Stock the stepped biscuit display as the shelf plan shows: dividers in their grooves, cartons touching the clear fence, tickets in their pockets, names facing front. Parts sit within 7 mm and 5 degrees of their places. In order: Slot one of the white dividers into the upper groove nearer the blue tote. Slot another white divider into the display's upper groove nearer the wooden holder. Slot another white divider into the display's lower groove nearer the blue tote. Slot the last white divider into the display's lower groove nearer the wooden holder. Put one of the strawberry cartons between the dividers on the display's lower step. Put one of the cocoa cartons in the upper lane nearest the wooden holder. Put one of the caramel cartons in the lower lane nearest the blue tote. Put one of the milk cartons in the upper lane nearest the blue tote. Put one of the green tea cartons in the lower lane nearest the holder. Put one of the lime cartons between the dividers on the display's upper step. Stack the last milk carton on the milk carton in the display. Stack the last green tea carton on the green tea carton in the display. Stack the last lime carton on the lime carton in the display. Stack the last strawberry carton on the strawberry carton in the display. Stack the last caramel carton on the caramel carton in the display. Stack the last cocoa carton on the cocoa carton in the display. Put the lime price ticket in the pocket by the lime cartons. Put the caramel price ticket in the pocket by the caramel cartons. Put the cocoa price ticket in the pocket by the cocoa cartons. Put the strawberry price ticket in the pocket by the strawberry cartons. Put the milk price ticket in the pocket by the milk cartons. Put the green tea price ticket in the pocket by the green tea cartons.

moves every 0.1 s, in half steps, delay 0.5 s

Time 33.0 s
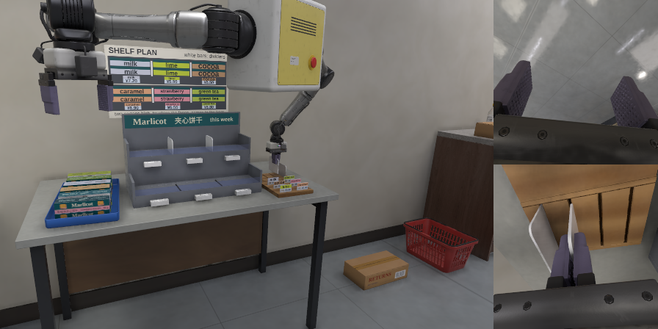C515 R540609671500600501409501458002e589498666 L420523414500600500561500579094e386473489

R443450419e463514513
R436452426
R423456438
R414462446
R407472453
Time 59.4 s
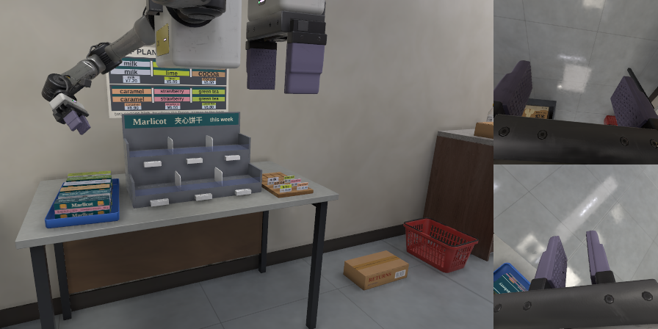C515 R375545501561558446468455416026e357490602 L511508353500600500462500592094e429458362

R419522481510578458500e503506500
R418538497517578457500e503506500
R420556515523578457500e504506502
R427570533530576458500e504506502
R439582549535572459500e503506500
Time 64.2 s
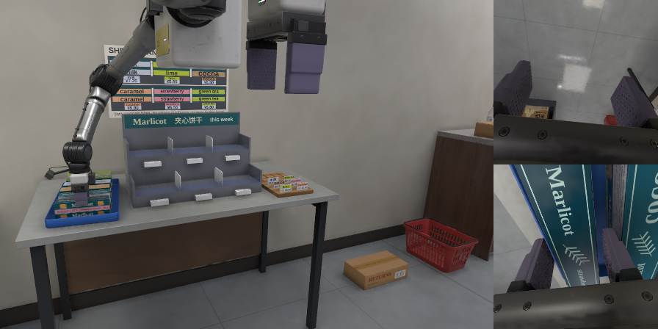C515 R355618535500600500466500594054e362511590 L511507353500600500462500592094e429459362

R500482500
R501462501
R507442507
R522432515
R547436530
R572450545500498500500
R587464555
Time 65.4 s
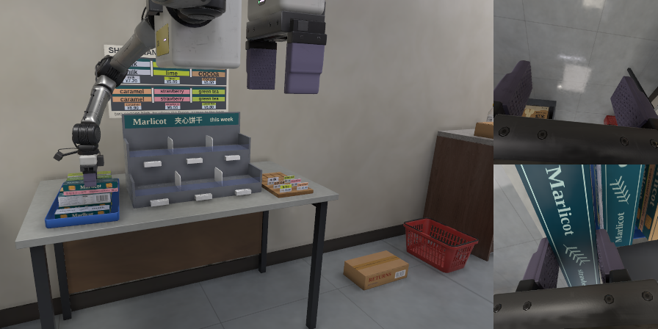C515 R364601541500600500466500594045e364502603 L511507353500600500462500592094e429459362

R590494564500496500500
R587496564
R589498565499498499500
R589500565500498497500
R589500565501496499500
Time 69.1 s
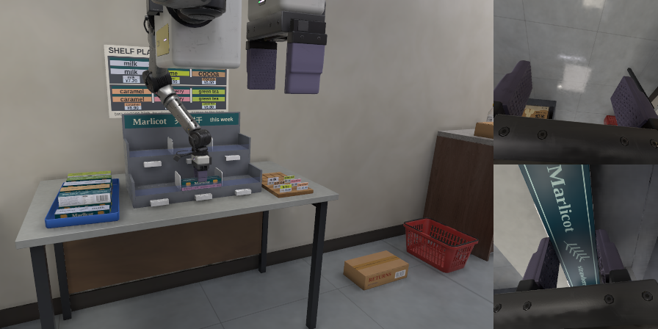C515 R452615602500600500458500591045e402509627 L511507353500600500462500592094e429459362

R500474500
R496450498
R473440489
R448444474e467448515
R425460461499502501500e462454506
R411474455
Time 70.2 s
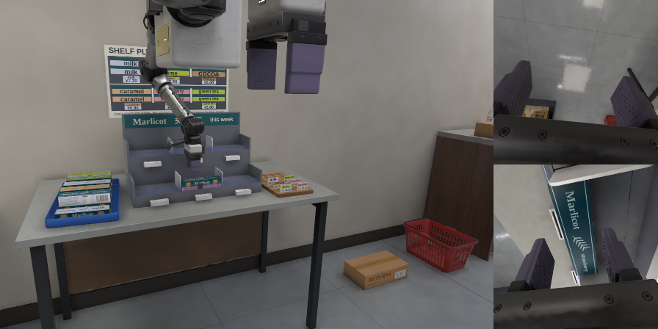C515 R443601597500600500458500591058e396497631 L511507353500600500462500592094e429458362

R401496450
R403498449
R401498450499502501500
R402496452
R402496452500502500500
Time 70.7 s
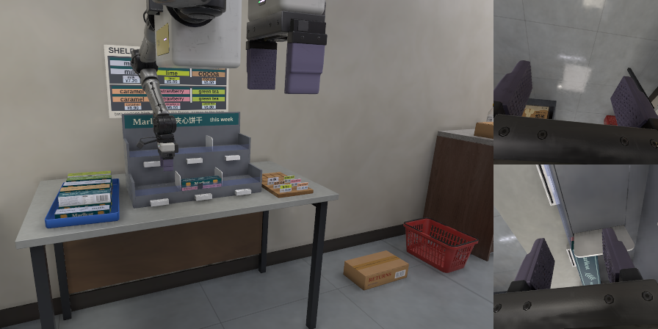C515 R417598585500600500460500592058e388491630 L511507353500600500462500592094e429458362

R402498452500502500500e456504465
R401498450500504500500
R402500452
R404504450500502500500
R405512452
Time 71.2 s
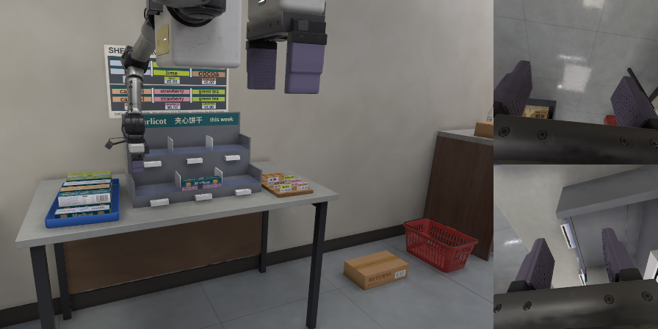C515 R391598572500600500462500593058e380490625 L511507353500600500462500592094e429458362

R411520455500502500500
R433538467
R457552477
R482552490
R494540497
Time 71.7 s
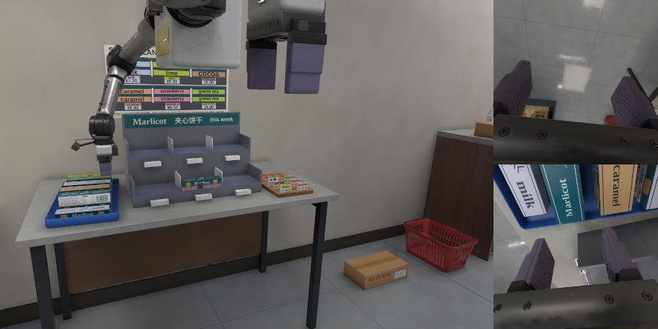C515 R365598559500600500464500593058e368492615 L511507353500600500462500592094e429459362

R501522501
hold
hold
hold
R499514499
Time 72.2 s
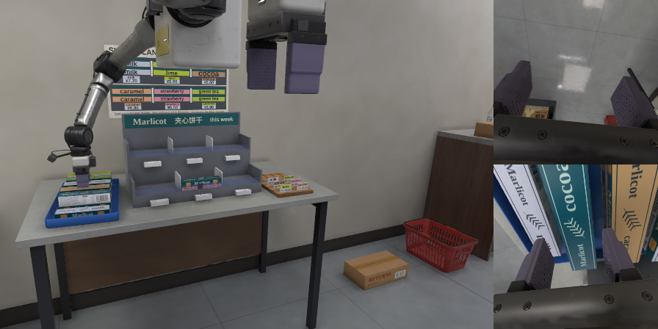C515 R349608551501600500465500594058e362499602 L511507353500600500462500592094e429459362

R499528499500500503500
R500536500
R501532501
R500518500
R500506500
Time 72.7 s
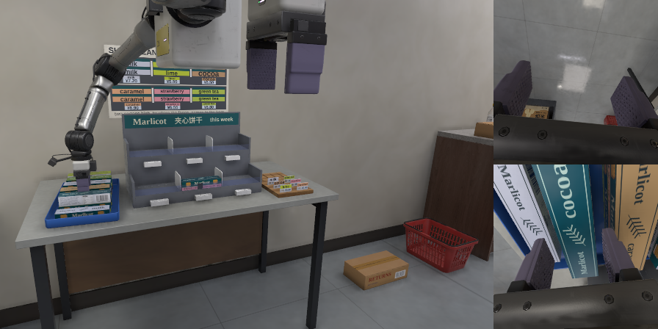C515 R349611552500600500465500594058e362501601 L511507353500600500462500592094e429459362

hold
hold
R500500500500500500481
hold
hold
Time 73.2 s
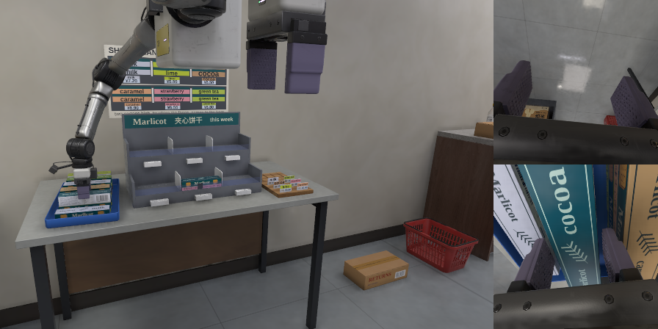C515 R349618551499600500465500594058e362505597 L511507353500600500462500592094e429459362

hold
hold
hold
R500496500
R500480500
R501458501
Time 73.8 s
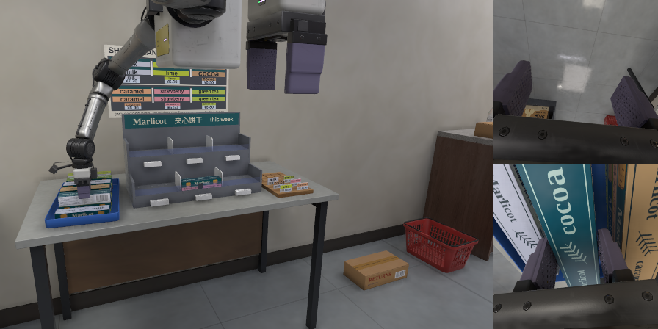C515 R349618552499600500465500594046e362505598 L511507353500600500462500592094e429459362

R511436509
R529422516500502500500
R556424530501512499500
R575434539501524499500
R591448547499540499500
R595456551499554499500
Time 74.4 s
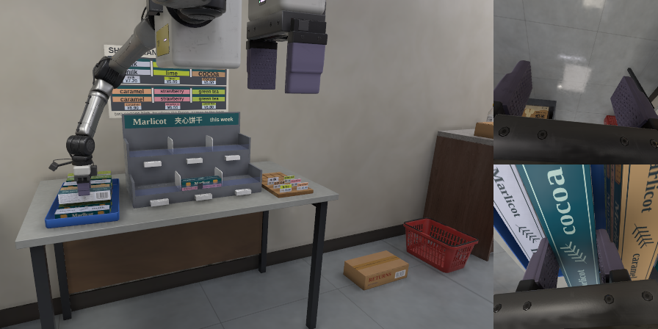C515 R349614552499600500465500594045e362503600 L511507353500600500462500592094e429459362

R596462552500562500500
R596464550500568500500
R599464550499570499500
R599466550499570499500
R599466547501570499500
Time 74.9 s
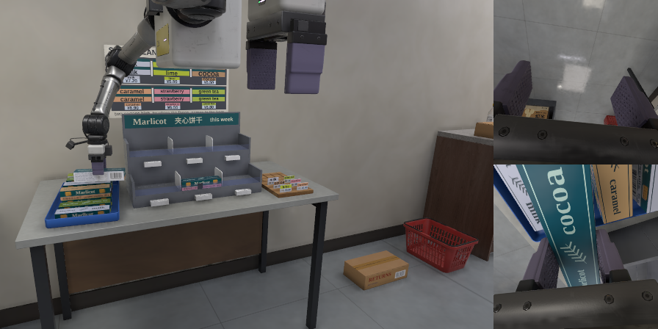C515 R365595559499600500482500598045e370491617 L511507353500600500462500592094e429459362

R601468543501570499500
R601468543499570499500
R602468547499570499500
R600466551500570500500
R596466555500572500500
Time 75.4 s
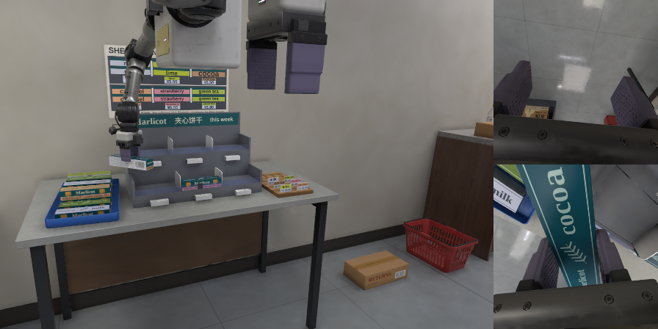C515 R390585573499600500541500591045e384482631 L511507353500600500462500592094e429459362

R591466562499572499500
R586466568500572497500
R580466573501572499500
R575466580500574500500
R572468586500574500500
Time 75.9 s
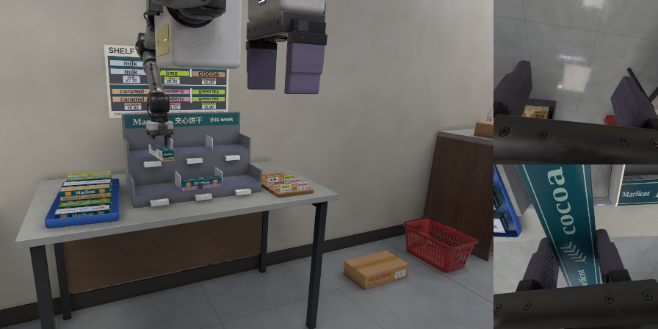C515 R417577585499600500588500548045e393473637 L511507353500600500462500592094e429459362

R571470587501572499500
R570476586501572499500
R569484588500574500500
R571492590500572500500
R572496589500566500500
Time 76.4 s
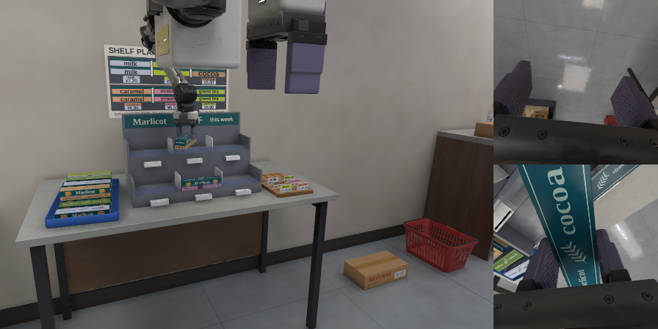C515 R440568603500600500599500484045e397462640 L511507353500600500462500592094e429459362

R572500589500554500500
R572502589501540499500e528556504
R567502583501524499500e538548505
R560502575e541540505
R544502558
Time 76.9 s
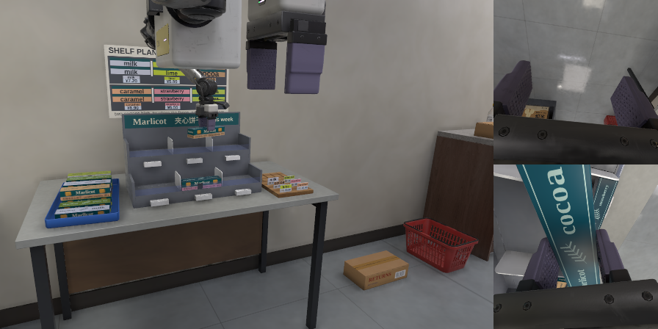C515 R459562626500600500568500427045e399462640 L511507353500600500462500592094e429459362

R529502539
R515502519
hold
hold
R499498499500502500500
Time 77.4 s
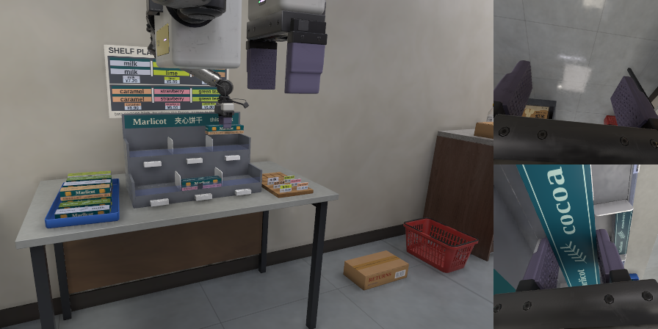C515 R477563648500600499543499410045e407475641 L511507353500600500462500592094e429458362

hold
hold
R500510503
R500524503
R499544501
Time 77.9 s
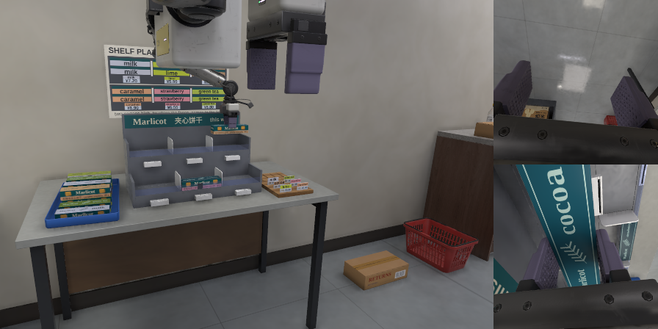C515 R481563653500600500543500410045e410479641 L511507353500600500462500592094e429458362

R499560499
R500570497
R500570497
R500554497
R501532499
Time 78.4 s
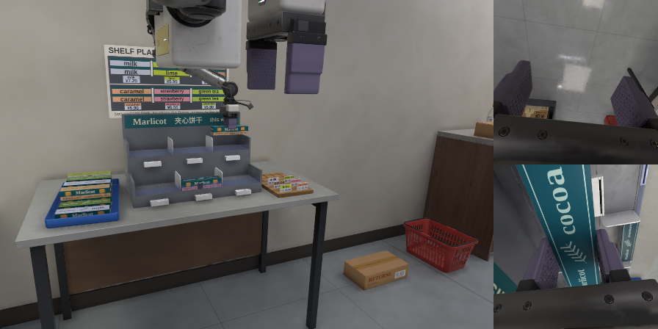C515 R481565653500600500542500409045e410480641 L511508353500600500462500592094e429458362

hold
R500502500
hold
hold
R500502500500500500513
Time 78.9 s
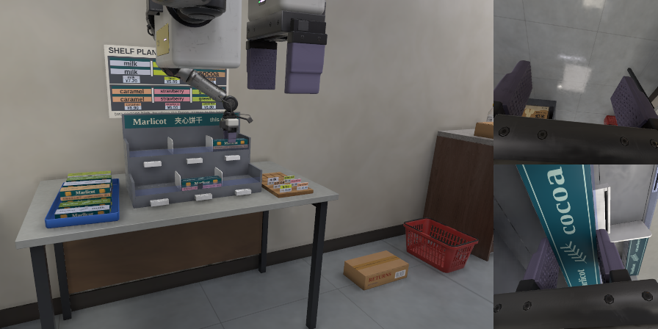C515 R481582653500600500542500409045e415490639 L511507353500600500462500592094e429458362

hold
hold
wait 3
R500486500
R500460500
R498446486
